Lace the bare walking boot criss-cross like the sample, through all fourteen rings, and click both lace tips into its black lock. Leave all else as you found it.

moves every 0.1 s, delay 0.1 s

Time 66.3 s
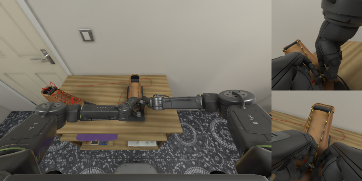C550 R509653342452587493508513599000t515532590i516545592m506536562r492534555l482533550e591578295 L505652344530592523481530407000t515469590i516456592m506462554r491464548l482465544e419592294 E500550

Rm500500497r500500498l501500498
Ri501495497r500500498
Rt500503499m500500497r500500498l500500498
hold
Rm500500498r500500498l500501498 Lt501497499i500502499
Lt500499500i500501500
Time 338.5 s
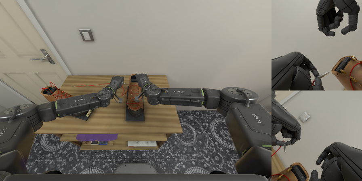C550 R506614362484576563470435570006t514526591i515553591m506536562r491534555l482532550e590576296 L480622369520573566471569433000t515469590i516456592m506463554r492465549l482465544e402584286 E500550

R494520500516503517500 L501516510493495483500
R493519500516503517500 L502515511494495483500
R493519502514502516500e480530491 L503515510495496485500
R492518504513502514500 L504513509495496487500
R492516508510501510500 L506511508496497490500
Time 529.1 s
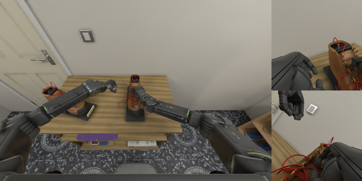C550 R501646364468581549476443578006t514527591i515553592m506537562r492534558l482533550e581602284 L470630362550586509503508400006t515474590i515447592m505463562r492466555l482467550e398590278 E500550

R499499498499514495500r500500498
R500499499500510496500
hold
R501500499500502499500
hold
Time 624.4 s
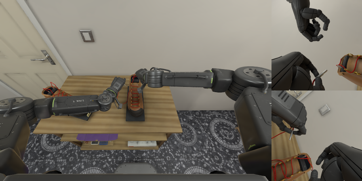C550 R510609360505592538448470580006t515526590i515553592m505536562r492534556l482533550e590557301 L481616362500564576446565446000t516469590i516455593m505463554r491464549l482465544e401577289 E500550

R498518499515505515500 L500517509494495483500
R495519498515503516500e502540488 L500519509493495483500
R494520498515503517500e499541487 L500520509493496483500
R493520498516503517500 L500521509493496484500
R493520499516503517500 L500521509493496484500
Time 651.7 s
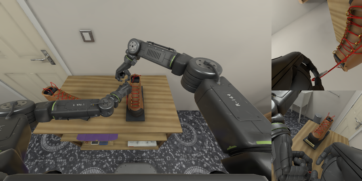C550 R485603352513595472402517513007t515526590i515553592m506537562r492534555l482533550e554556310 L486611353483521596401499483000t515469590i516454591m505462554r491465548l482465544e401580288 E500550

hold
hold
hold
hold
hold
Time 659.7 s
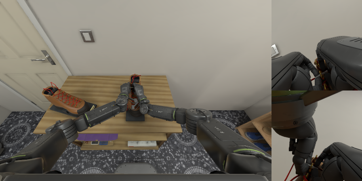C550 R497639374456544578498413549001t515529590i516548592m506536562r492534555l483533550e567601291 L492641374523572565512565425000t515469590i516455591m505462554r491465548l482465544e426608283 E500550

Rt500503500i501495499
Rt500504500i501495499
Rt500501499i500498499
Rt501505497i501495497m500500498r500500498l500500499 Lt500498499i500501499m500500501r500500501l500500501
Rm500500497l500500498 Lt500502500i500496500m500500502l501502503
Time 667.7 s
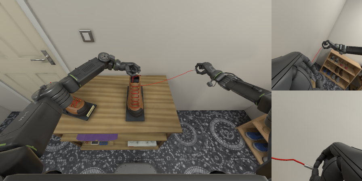C550 R606609387468567567479426564000t514531591i516543592m506537556r492535550l482534545e614567277 L505596359565542437430500429006t514474590i515447591m505463562r491466555l482467549e425576304 E500550

hold
hold
R486497497498499498500
R472496496496499495500
R456493495493498492500
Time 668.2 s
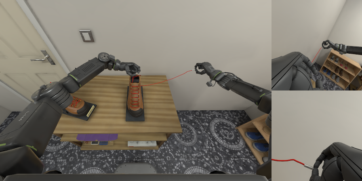C550 R603609387468568566478427565000t514531591i516543592m506537556r492535550l482534545e614567277 L505596359565542437430500429006t514474590i515447591m505463562r491466555l482467549e425576304 E500550

R446492493491498490500
R439491493490497489500
R436491492490497488500t500504498i500496497
R436491492490497488500
R436491491491497488500t500505497i501495496m500500499r500500499l500500499
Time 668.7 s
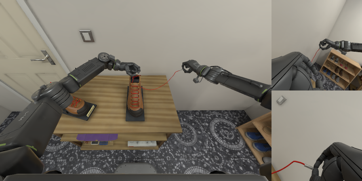C550 R579606385478581555465441573000t514531591i516543592m506537556r492535550l482534545e616561276 L505596359565542437430500429006t514474590i515447591m505463562r491466555l482467549e425576304 E500550

R438491487493497488500
R441490482497497487500m500501498
R446489473503497487500r499501499l500500499
R452487466509497488500
R456485461514497488500t500504498i501496497
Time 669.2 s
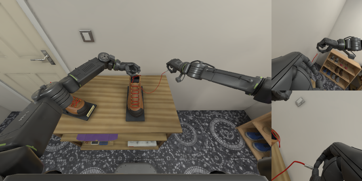C550 R554603377493586550452453574000t514531591i516543592m506538554r491536549l482534544e613556281 L505596359565542437430500429006t514474590i515447591m505463562r491466555l482467549e426576304 E500550

R459484458517497488500m500500501l500500501 L501500497
R459484457519497488500i501495497r500499500e498516499 L509503495
R460485457519497489500t500505498e495513503 L519507492
R463486461517498490500m500500499l500500499 L528511489
R468488466514498491500r500500499 L532513487
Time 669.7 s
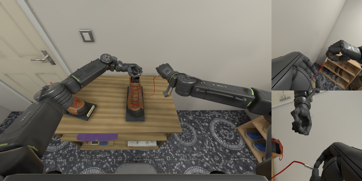C550 R535595360505571571440446559000t514531591i516543592m506538555r491535549l482534545e614564279 L509598358565542437430500429006t514474590i515447591m505463562r491466555l482467549e427577304 E500550

R476491474511498493500i501494496 L530512486
R484494482507499495500 L524511487
R491497490504499498500t500503498i501496497m500500501 L516507489
Rt500503499r500500501l501500501 L509504492
Rm500499502r500500502l501500502 L504502495
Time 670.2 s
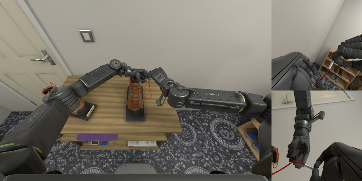C550 R527592351509560580434444550000t514531591i516543592m506538555r491535548l481534544e610568282 L520603353565542437430500429006t514474590i515447591m505463562r491466555l482467549e431580304 E500550

hold
hold
hold
hold
hold
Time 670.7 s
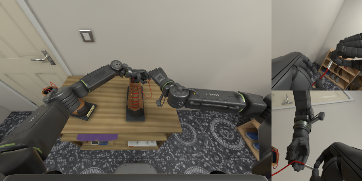C550 R527592351509560580434444550000t514531591i516543592m506537556r491535550l482534546e610568282 L521604352565542437430500429006t514474590i515447591m505463562r491466555l482467549e431581304 E500550

hold
R500500499
hold
hold
hold
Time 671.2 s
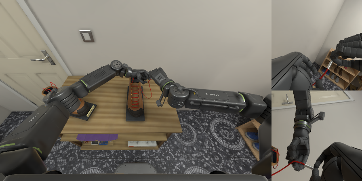C550 R527592351509560580434444550000t514531591i516543592m506537556r491535550l482534546e610568282 L521604352565542437430500428006t514474590i515447591m505463562r491466555l482467549e431581304 E500550

hold
L500501497
L501503496
L502504495
hold
L501501497
hold
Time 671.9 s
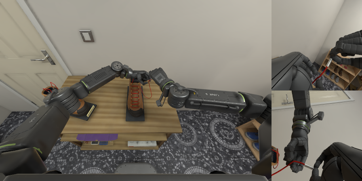C550 R527592351509560580434444550000t514531591i516543592m506537556r491535550l482534546e610568282 L522605351565542437430500428006t514474590i515447591m505463562r491466555l482467549e431582303 E500550

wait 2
Lt500498500i500502500l501501501
Lt500496500i500505500
hold
Lt500497500i501505500
Lt500498500i501505500
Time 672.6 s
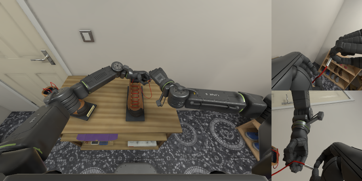C550 R527592351509560580434444550000t514531591i516543592m506537556r491535550l482534546e610568282 L522605351565542437430500428001t514471590i515451592m506463562r491466555l482467550e431582303 E500550

Lt500498500i501505500
Lt500497500i500505500
Lt500496500i500505499
Lt500496500i501505499
Lt500495499i501505498
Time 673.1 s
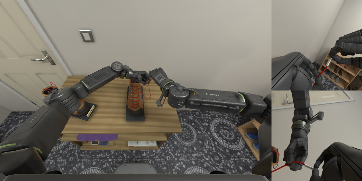C550 R527592351509560580434444550000t514531591i516543592m506537556r491535550l482534546e610568282 L522605351565542437430500428000t514468591i516456592m506463562r491466555l482467550e431582303 E500550

Lt500498498i500503498
Lt501495497i501505496m500500499r500500499l500500499
Lt501494497i501506496m500500497r500500497l500500498
hold
Lm500500497l501500498
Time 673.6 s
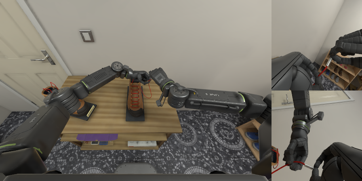C550 R527592351509560580434444550000t514531591i516543592m506537556r491535550l482534546e610568282 L522605351565542437430500428000t515467591i516458592m506463561r491466554l482467549e431582303 E500550

Lm500500497r500500498l501500498
Lr500500498
Lm500500497r500500498l500500498
Lr500500498
Lm500500498l500499498
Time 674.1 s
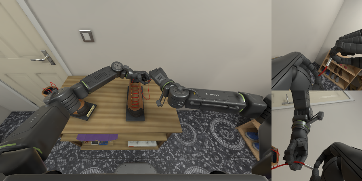C550 R527592351509560580434444550000t514531591i516543592m506537556r491535550l482534546e610568282 L522605351565542437430500428000t515467591i516458592m506463556r492466551l483467546e431582303 E500550

Lr500499498
hold
Ll500499499
Lr500499499
hold
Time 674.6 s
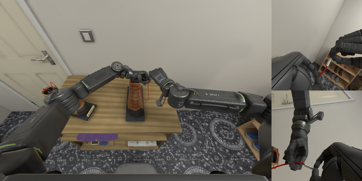C550 R527592351509560580434444550000t514531591i516543592m506537556r491535550l482534546e610568282 L522605351565542437430500428000t515467591i516458592m506463555r492465549l482466544e431582303 E500550

hold
Rt500502499i500498499m500500501
Rt500501500i500499500m500500501
Rt500499500i500501500m500500499
Rt500498500i500502500m500500499
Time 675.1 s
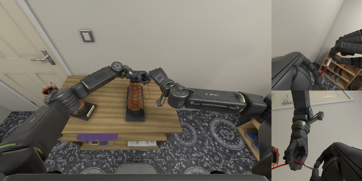C550 R527592351509560580434444550000t514531591i516543592m506537557r491535550l482534546e610568282 L522605351565542437430500428000t515467591i516458592m506463555r492464548l482466544e431582303 E500550

Rt500497500i500502500
Rt500495500i499507500m500500502r500500501l500500501
Rt500495500i499508500m500500504r500499503l500499502
Rt500497500m499500505r500499504l500499503
Rr500499503l501499502
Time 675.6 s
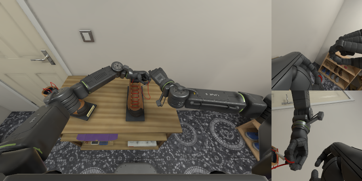C550 R527592351509560580434444550004t514526591i515550592m506536558r491535551l482534547e610568282 L522605351565542437430500428000t515467591i516458592m506463555r492464548l482466544e431582303 E500550

Rt501501500m500500503l501499502
Rr500500502l500500501
Ri500500499m500500501l500500501
hold
hold
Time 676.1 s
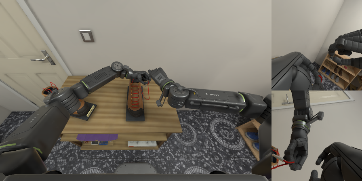C550 R527592351509560580434444550005t515526591i515553592m505536562r491534555l482533549e610568282 L522605351565542437430500428000t515467591i516458592m506463555r492464548l482466544e431582303 E500550

R500499498
R500497495
R501495492500500499500 L499499498501501501500
R502494490501500498500 L499498499503503502500
R502495489501499497500 L499497499506506505500
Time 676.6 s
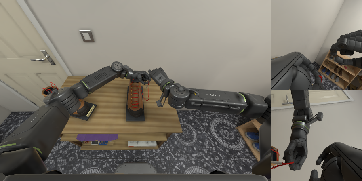C550 R527591350509560580434444550005t515526591i515553591m505536562r491534556l482533550e611567282 L522605351565543437430500429000t515467591i516458592m506463555r492464548l482466544e431582303 E500550

R499498489503498494500 L499496499509509507500
R496503490504497491500 L499496499512511509500
R493509491506496487500 L498495499513512510500
R491513492507495484500 L498495499514513510500
R490516492508494482500e492503508 L498495498513513510500
